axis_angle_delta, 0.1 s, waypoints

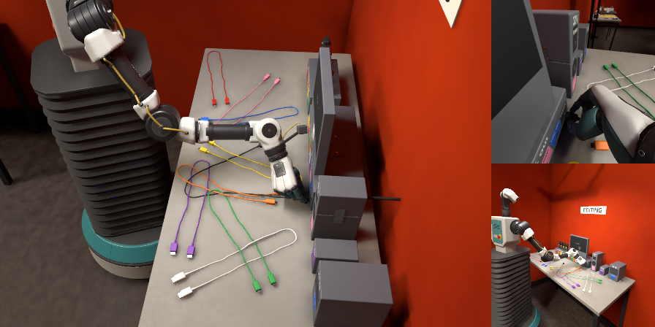R 512 -597 36, 54 -20 -82, -39 -92 -3, 6, tips 9 34 123, 15 65 126, 7 45 63, -10 43 56, -22 42 51. Base. Camera 112 -1363 1089, 19 65 -73, 96 -28 0

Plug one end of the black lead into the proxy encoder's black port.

position: -1.3 0.6 -0.2; rotation: -0.39 0.40 0.83 2.3; gripper: 1.5; thumb: 0.4 -0.8 0.1; index: 0.0 0.5 -0.1; middle: 0.0 -0.2 1.0; ring: 0.0 -0.2 0.6; little: 0.0 -0.2 0.5
base: -0.1 0.0 -0.1
